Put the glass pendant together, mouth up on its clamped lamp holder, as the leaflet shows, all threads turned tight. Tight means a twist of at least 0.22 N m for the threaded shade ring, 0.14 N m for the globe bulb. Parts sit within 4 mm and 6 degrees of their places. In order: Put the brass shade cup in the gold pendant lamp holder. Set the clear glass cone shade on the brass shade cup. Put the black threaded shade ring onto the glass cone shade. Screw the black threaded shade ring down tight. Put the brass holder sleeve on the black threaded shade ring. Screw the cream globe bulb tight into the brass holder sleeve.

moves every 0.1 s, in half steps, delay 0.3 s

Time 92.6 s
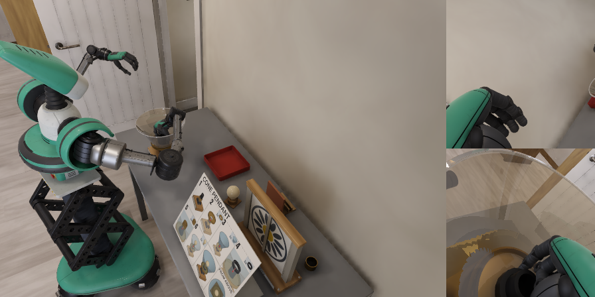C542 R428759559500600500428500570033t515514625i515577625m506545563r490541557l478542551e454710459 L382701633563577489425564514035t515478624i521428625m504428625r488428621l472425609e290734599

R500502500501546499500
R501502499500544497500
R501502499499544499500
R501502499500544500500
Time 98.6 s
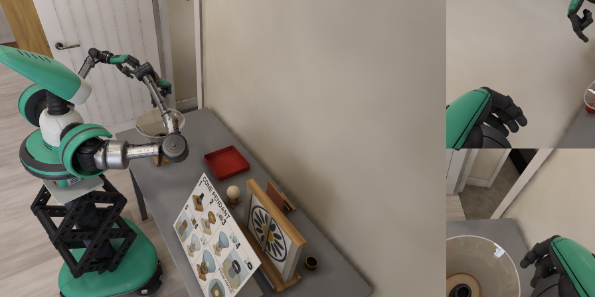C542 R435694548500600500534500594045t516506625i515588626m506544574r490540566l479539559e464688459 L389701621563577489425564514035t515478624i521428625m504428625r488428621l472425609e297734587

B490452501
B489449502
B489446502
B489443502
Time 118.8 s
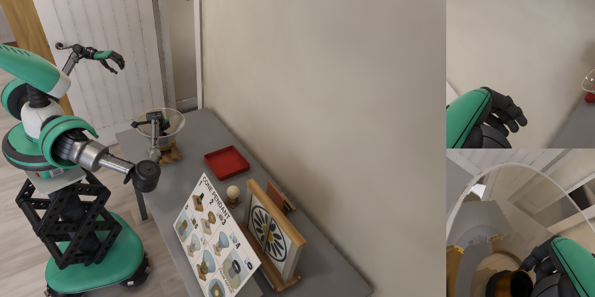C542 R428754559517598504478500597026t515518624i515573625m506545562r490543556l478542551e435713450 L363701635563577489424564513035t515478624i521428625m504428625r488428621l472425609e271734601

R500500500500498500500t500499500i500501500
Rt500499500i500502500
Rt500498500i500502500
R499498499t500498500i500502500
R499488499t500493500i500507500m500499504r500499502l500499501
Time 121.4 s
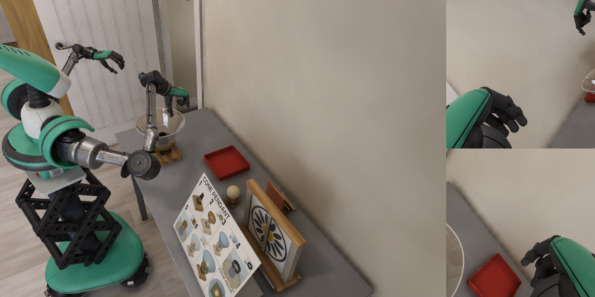C542 R461693530512599497574493567051t515501624i515592626m506543574r490541566l478539560e436692442 L363701635563577490424564513035t515478624i521428625m504428625r488428621l472425609e271734601

R573510437503538500500
R573516437501538501500
R571524438501538501500
R570532440503538500500
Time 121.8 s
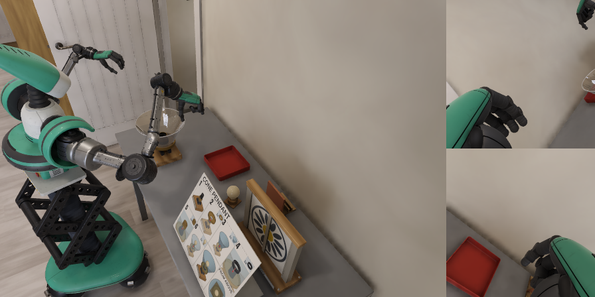C542 R477693517509600496590493543051t515501624i515592626m506543574r490541566l478539560e434691436 L363701635563577489424564513035t515478624i521428625m504428625r488428621l472425609e271734601

R567538442503538500500
R565544444503540500500e494496489
R561552448503540500500
R558558448503538500500
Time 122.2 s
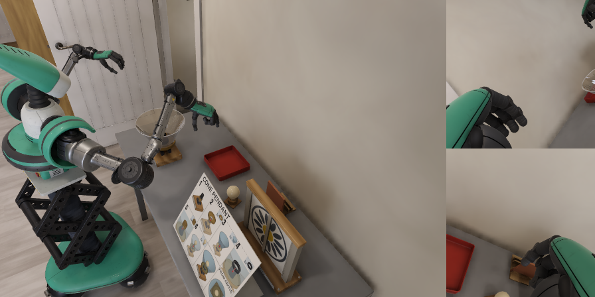C542 R492699504507600496598494516051t515501624i515592626m506543574r490541566l478539560e432692433 L363701635563577490424564513035t515478624i521428625m504428625r488428621l472425609e271734601

R554566452503538503500
R550570456503538503500
R545576464501538501500
R540580466503538500500
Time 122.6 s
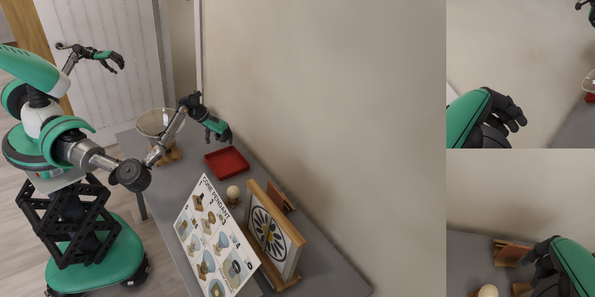C542 R505710493504600496599495488051t515501624i515592626m506543574r490541566l478539560e431693431 L363701635563577490424564513035t515478624i521428625m504428625r488428621l472425609e271734601

R534584472503540500500
R528588475503540500500
R523592480501538501500
R517590486501536501500
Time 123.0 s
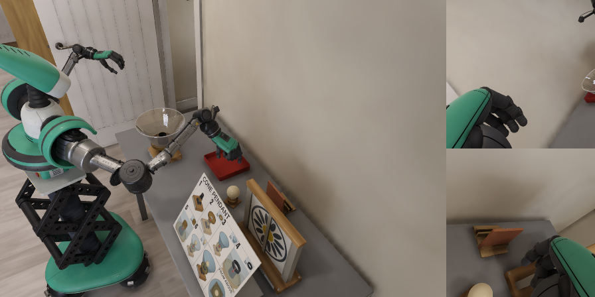C542 R514727485502600498592497461051t515501624i515592626m506543574r490541566l478539560e432697434 L363701635563577490424564513035t515478624i521428625m504428625r488428621l472425609e271734601

R511578492501532501500
R506564494503526500500
R503550497503520500500
R501536499501516501500
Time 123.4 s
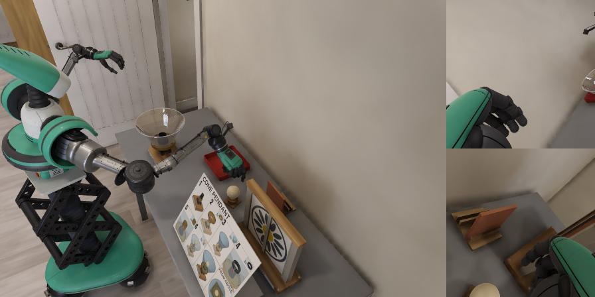C542 R518748481500600499576499435051t515501624i515592626m506543574r490541566l478539560e434702440 L363701635563577490424564513035t515478624i521428625m504428625r488428621l472425609e271734601

R500520500
R500506500500502500500
hold
hold
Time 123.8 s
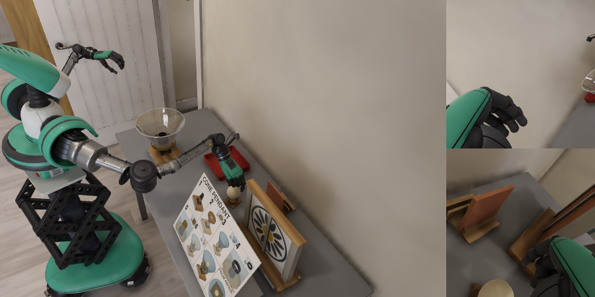C542 R519756481499600500569501427051t515501624i515592626m506543574r490541566l478539560e435706444 L363701635563577490424564513035t515478624i521428625m504428625r488428621l472425609e271734601

hold
hold
R497506503
R496514504499502499500
R497526506
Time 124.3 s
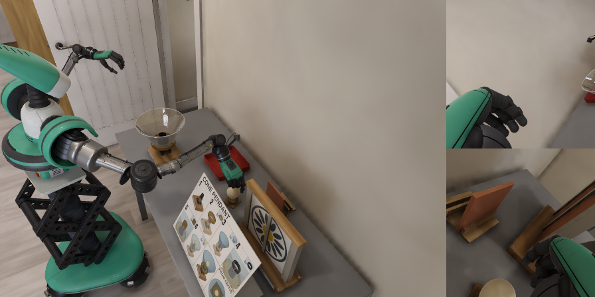C542 R519756481500600500569500427051t515501624i515592626m506543574r490541566l478539560e435706444 L363701635563577490424564513035t515478624i521428625m504428625r488428621l472425609e271734601

R499534504
R499540501e500504503
R500540500
R500532500
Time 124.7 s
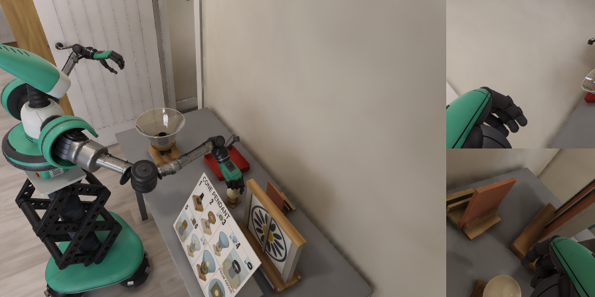C542 R518762482500600500568499427051t515501624i515592626m506543574r490541566l478539560e435707445 L363701635563577490424564513035t515478624i521428625m504428625r488428621l472425609e271734601

R499522501
R500510500
R500502500
hold
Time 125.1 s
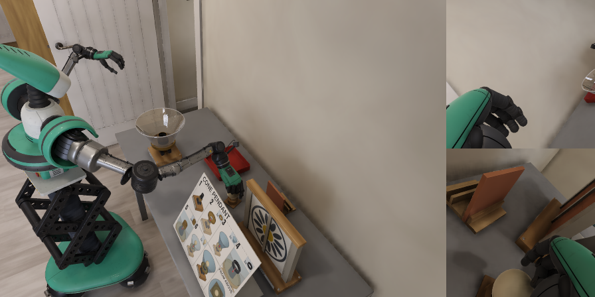C542 R518768482500600500568499427051t515501624i515592626m506543574r490541566l478539560e435709445 L363701635563577490424564513035t515478624i521428625m504428625r488428621l472425609e271734601

hold
Rt500502500i500498500
Rt500508500i500492500
Rt500512500i500489500
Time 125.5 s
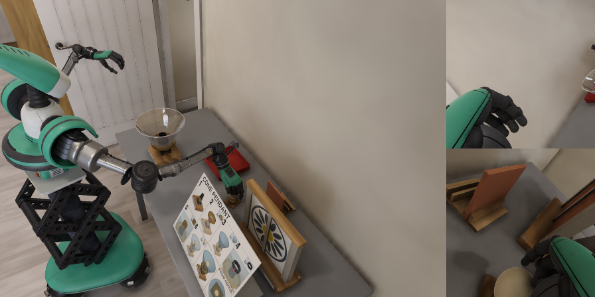C542 R518768482500600500568499427051t515501624i515592626m506543574r490541566l478539560e435709446 L363701635563577490424564513035t515478624i521428625m504428625r488428621l472425609e271734601

Rt500511500i500489500
Rt500510500i500489500
Rt501499500i501499500
Rt501506499i501493499m500500499r500500499l501500499
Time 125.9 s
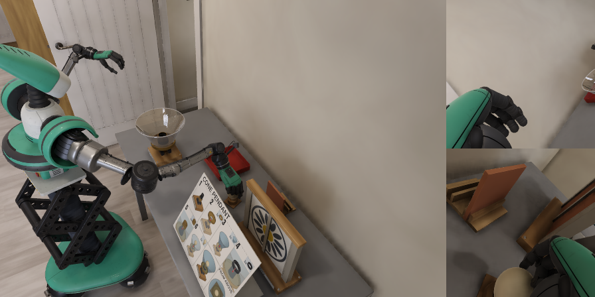C542 R518768482500600500568499427035t515512625i515581626m506543574r490541566l478539560e435709446 L363701635563577490424564513035t515478624i521428625m504428625r488428621l472425609e271734601

Rt501514498i502486498m500500497r500500497l501500497
R500498500t501519497i502482497
R500488500500496500500t501518498m500500497r500500497l501500497
R500474500500490500500t501520497i502480496m500500497r500500497
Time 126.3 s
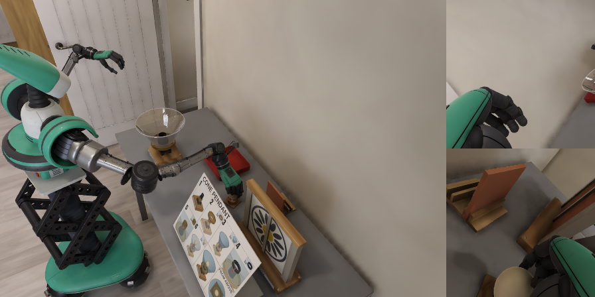C542 R518768482500600500568499427034t515512624i515579625m506544573r490541564l479539558e435709446 L363701635563577490424564513035t515478624i521428625m504428625r488428621l472425609e271734601

R499452499500482500500m500500497l501500498
R496430501500476500500m500500497r500500497l500500498
R489410508501470499500
R480402517500464500500i501481497m500500497r500501497l500500498
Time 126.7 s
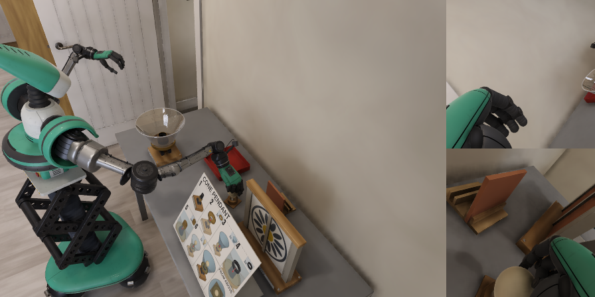C542 R518763482500600499573499432033t515513624i516578625m506544569r490540561l479539555e434707443 L363701635563577489424564513035t515478624i521428625m504428625r488428621l472425609e271734601

R472400525500462500500
R460406534500462500500m500500497l500501498
R452412539500462500500m500501498r499501498
R446418545500460500500
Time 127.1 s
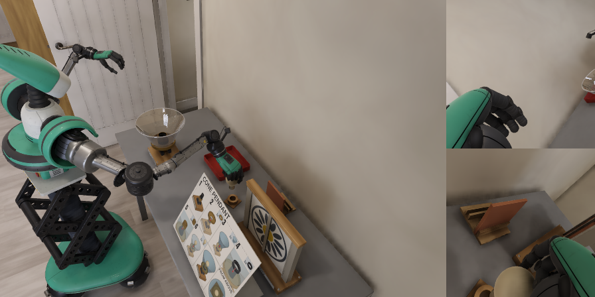C542 R515744485501600500587499451033t515513624i515579625m506544566r490541558l479539553e432700435 L363701635563577490424564513035t515478624i521428625m504428625r488428621l472425609e271734601

R440426551501460501500
R437430553500462503500m500501499r500501499l500501500
R433438558500462503500
R432442562500462500500
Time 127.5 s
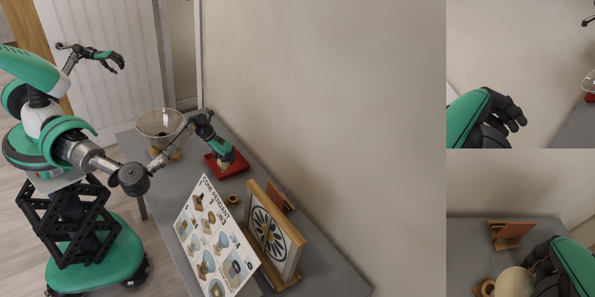C542 R504726495501600500597499478034t515513624i515579625m506545564r490542556l478540551e430695430 L363701635563577489424564513035t515478624i521428625m504428625r488428621l472425609e271734601

R429448562500462500500e506488509
R427454563501462501500
R426458565501460501500
R425464566500460500500
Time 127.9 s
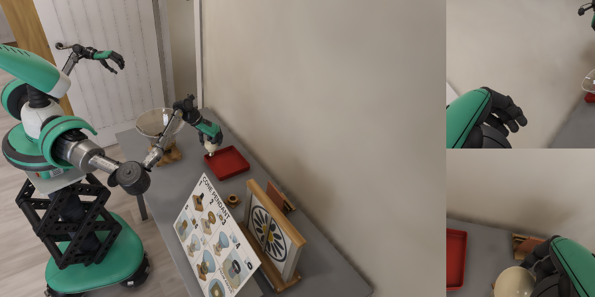C542 R489714507501600500600499505034t515513624i515579625m506545563r490543556l478541551e431693431 L363701635563577489424564513035t515478624i521428625m504428625r488428621l472425609e271734601

R422470566499462501500
R420474567500462503500
R420478570501462501500
R420486570500462500500
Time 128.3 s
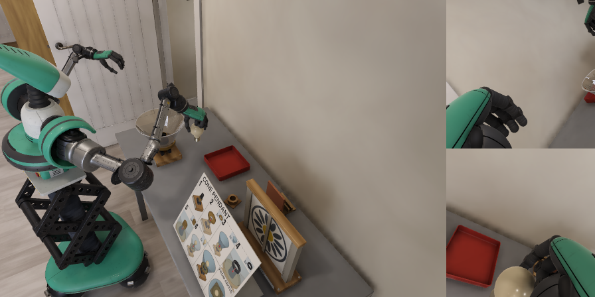C542 R473706521501600500594499533034t515513624i515579625m506545563r490543556l478541551e433693436 L363701635563577490424564513035t515478624i521428625m504428625r488428621l472425609e271734601

R419492569500462500500
R419500569501462501500
R420510570501462501500
R422522569501462501500e508510548
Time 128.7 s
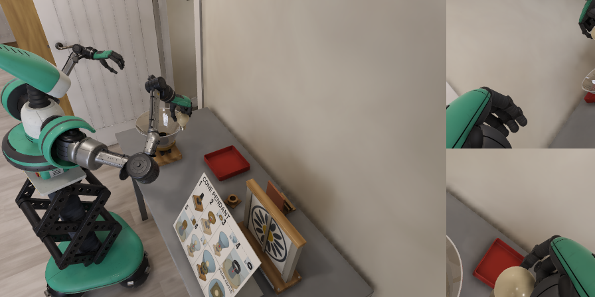C542 R454703537501600500580500561034t515513624i515579625m506545563r490543556l478541551e437695445 L363701635563577490424564513035t515478624i521428625m504428625r488428621l472425609e271734601

R425536566500462500500e505514540
R430550560500462500500
R442568549501462501500
R454580539501462501500
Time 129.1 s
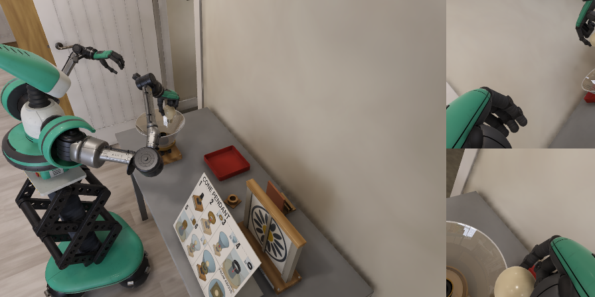C542 R439707550501600500563500578034t515513624i515579625m506545563r490543556l478541551e439698455 L363701635563577490424564513035t515478624i521428625m504428625r488428621l472425609e271734601

R472582525500466500500
R484574513500472500500
R494556503501480501500
R499536501501488501500
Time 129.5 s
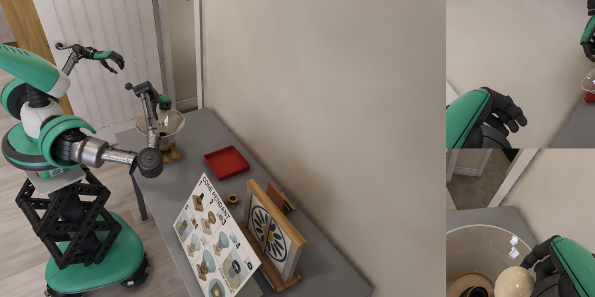C542 R429723559500600500539500592034t515513624i515579625m506545563r490543556l478541551e438705458 L363701635563577489424564513035t515478624i521428625m504428625r488428621l472425609e271734601

R500516500500494500500
hold
hold
R501500499
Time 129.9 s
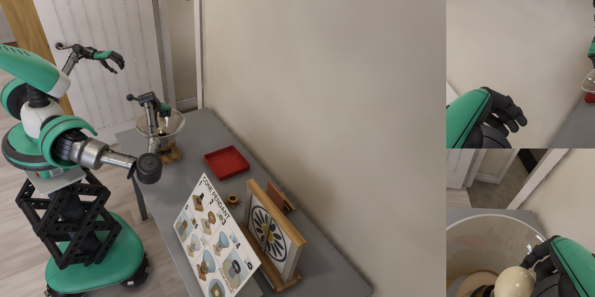C542 R428731559500600500529500596034t515513624i515579625m506545563r490543556l478541551e437708455 L363701635563577490424564513035t515478624i521428625m504428625r488428621l472425609e271734601

R501504499
R501508501
R501510501
R501510501
R503510500
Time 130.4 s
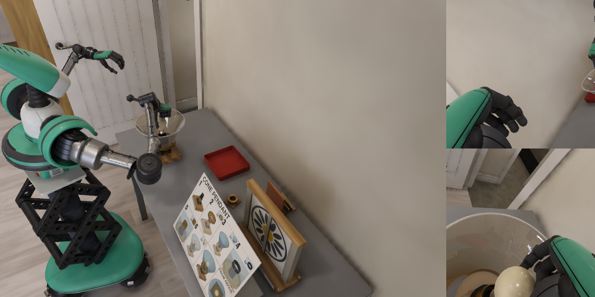C542 R428732559500600500529500596034t515513624i515579625m506545563r490543556l478541551e437708455 L363701635563577490424564513035t515478624i521428625m504428625r488428621l472425609e271734601

R501510501
R501510501
R500510500
R500510500
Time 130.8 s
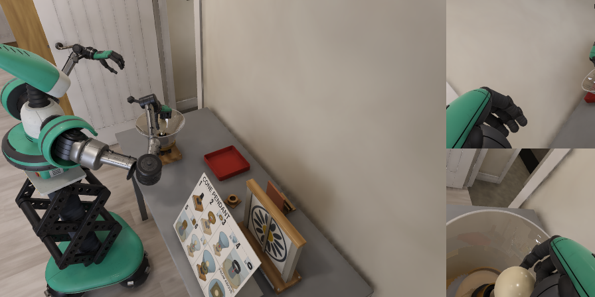C542 R429734559500600500529500596034t515513624i515579625m506545563r490543556l478541551e437709455 L363701635563577490424564513035t515478624i521428625m504428625r488428621l472425609e271734601

R500510500
R500510500
R500510500
R500510500
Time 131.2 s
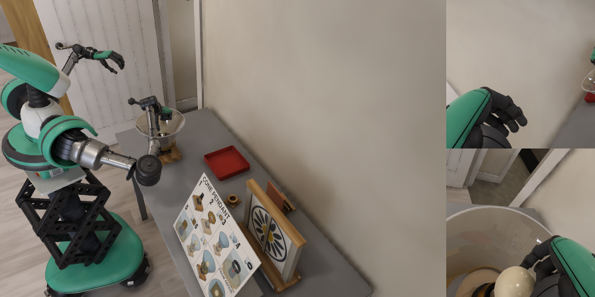C542 R429737560500600500529500596034t515513624i515579625m506545563r490543556l478541551e437710454 L363701635563577490424564513035t515478624i521428625m504428625r488428621l472425609e271734601

R500510500
R500510500
R500512500
R500512500
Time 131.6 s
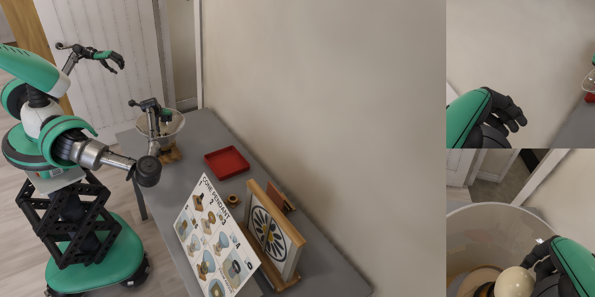C542 R429739560500600500529500596034t515513624i515579625m506545563r490543556l478541551e436710454 L363701635563577490424564513035t515478624i521428625m504428625r488428621l472425609e271734601

R501500501t499521497i502483497l500501500
R503498500
hold
hold
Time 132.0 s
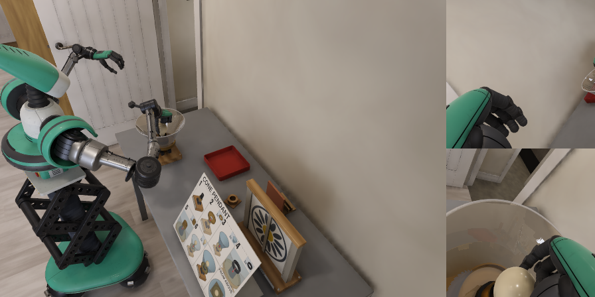C542 R428740560500600500529500596034t515512624i515577625m506545563r490543556l478541551e436711454 L363700635563577490424564513035t515478624i521428625m504428625r488428621l472425609e271734601

hold
hold
R504500501500532500500
R506502500500562500500
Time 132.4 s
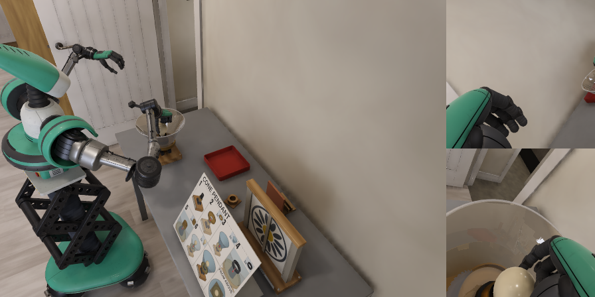C542 R428740560500600500529500596035t515512624i516577625m506545563r490543556l478542551e436711454 L363701635563577490424564513035t515478624i521428625m504428625r488428621l472425609e271734601

R504502499500576500500
R506502500500578500500t500516498i500487498
R506504500497580500500t500505500i500496500
R504504499497574500500t501500500i500501500
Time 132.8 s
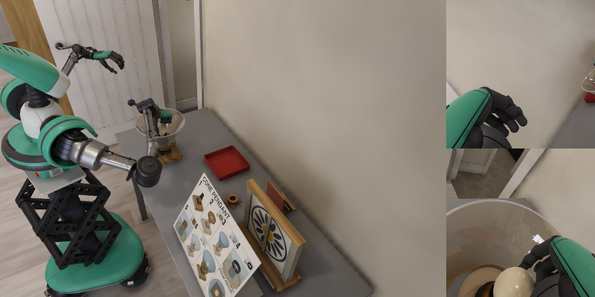C542 R429740559500600501554500584035t515512624i516577625m506545563r490543556l478542551e436713458 L363701635563577490424564513035t515478624i521428625m504428625r488428621l472425609e271734601

R504502499499548499500t500499500i500502500
R503502500500512500500i500503500
R500500500500462500500t501499500i500503500e506486466
R499498501500424500500t501497500i500507500m500499502r500499502l500499501
